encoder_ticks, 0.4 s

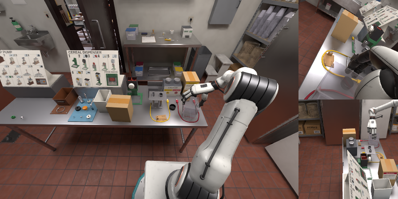R joints 31 37 84 9 102 -154, 579 -148 145, -5 16 -99, 19 97 15, 96, tips 21 7 177, 33 125 178, 9 125 178, -14 57 86, -30 57 78. Torso joints 471. Base. Camera 22 158 778, 68 2 -73, 3 -100 0
2405,2473,2998,2146,3210,293,96,21,7,177,33,125,178,9,125,178,-14,57,86,-30,57,78,471,0,0,2048

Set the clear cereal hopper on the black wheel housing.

2406,2471,2997,2144,3214,294,81,22,25,177,33,117,179,9,115,177,-14,59,81,-30,59,73,472,0,0,2048
